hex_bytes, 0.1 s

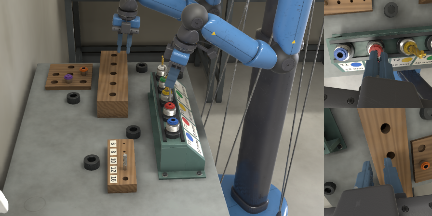R -112 750 1545, -10 99 -4, -100 -10 -2, 22. L 51 704 1229, -26 97 4, 17 0 99, 5. Base. Camera 947, 2 54 84, 100 -4 0

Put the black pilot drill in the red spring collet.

800800800800800800C4A7F17FA8267FC7F3800FFF800800800
